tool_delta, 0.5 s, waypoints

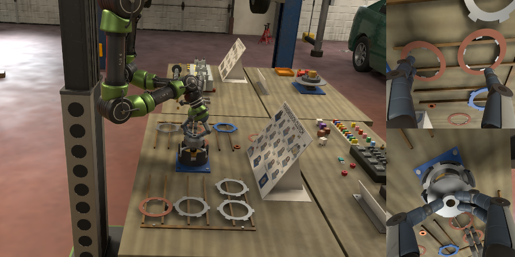R 40 702 1531, -12 99 1, -94 -11 32, 19, tips 0 -20 128, 12 15 131, -12 18 131. L 48 759 1804, 0 100 0, 14 0 99, 126, tips 0 76 145, 12 -74 147, -12 -74 146. Base. Camera 1650, 2 40 92, 100 -5 0

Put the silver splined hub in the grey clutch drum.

R499496541500500500485t500513493i500486491m500484490 L501500499t500500500i500500500m500500500 B499500500
